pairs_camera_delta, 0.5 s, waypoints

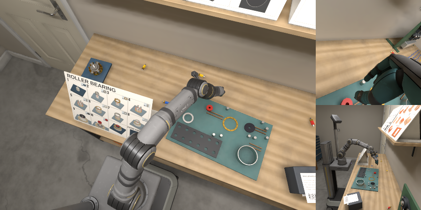R 255 -48 902, 4 20 98, 100 -9 -2, 14, tips 13 21 105, 12 58 106, 5 36 62. Base. Camera 1871, -5 -36 -93

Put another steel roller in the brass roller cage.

position x=+114 y=+64 z=+66 rotation rx=+0.2 ry=+0.0 rz=+0.0 grip=+1 thumb thumb_x=+0 thumb_y=+0 thumb_z=+0 index index_x=+0 index_y=+0 index_z=+0 middle middle_x=+0 middle_y=+0 middle_z=+0 | base forward=+0 left=+0 turn_left=+0.0
